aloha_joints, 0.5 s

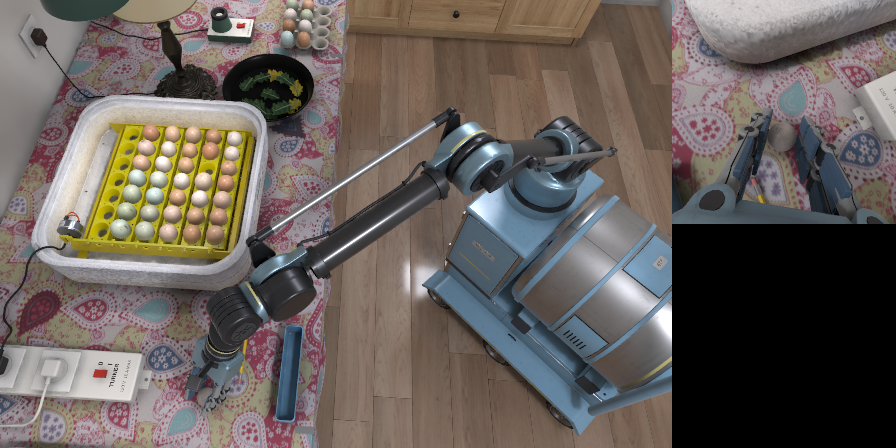R joints -82 58 98 9 60 161, 370 1079 51, -7 51 -85, 99 15 0, 38. Camera 65 1012 1117, 35 -33 -88, -66 -75 2
[-1.435, 1.007, 1.717, 0.153, 1.046, 2.813, 0.32]

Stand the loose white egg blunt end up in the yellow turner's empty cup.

[-1.432, 0.986, 1.633, 0.160, 1.044, 2.799, 0.30]
